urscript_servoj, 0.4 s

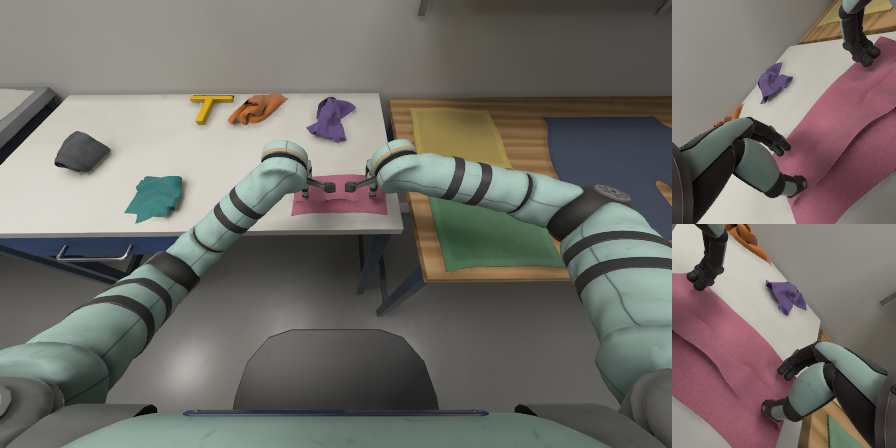R joints 68 44 -63 111 65 -101 108, 530 -91 848, 2 0 -100, 100 0 2, 38, tips 13 14 104, 18 64 105, 3 66 105. L joints 47 22 -34 109 53 -121 91, 529 75 848, 2 0 -100, -100 0 -2, 38, tips 13 -14 104, 18 -64 105, 4 -66 105. Torso joints 201. Base. Head 0 50. Camera 160 0 1304, 49 0 -87, 0 -100 0
servoj([1.1818, 0.7764, -1.0909, 1.9349, 1.1303, -1.7648, 1.8918]) # right
rq_move(135) # right
set_thumb([0.013, 0.014, 0.104]) # right
set_index([0.018, 0.064, 0.105]) # right
set_middle([0.003, 0.066, 0.105]) # right
servoj([0.8241, 0.3831, -0.5962, 1.8978, 0.9271, -2.1065, 1.5910]) # left
rq_move(135) # left
set_thumb([0.013, -0.014, 0.104]) # left
set_index([0.018, -0.064, 0.105]) # left
set_middle([0.004, -0.066, 0.105]) # left
set_torso([0.201])
set_base([0.000, 0.000, 0.0000])
set_head([-0.0006, 0.8727])

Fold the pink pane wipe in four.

servoj([1.1819, 0.7721, -1.0891, 1.9147, 1.1084, -1.7437, 1.8728]) # right
rq_move(167) # right
set_thumb([0.013, 0.020, 0.104]) # right
set_index([0.018, 0.059, 0.105]) # right
set_middle([0.003, 0.061, 0.105]) # right
servoj([0.8350, 0.3877, -0.6030, 1.8762, 0.9025, -2.0676, 1.5736]) # left
rq_move(179) # left
set_thumb([0.013, -0.025, 0.102]) # left
set_index([0.018, -0.056, 0.104]) # left
set_middle([0.004, -0.060, 0.104]) # left
set_base([0.000, 0.000, -0.0001])
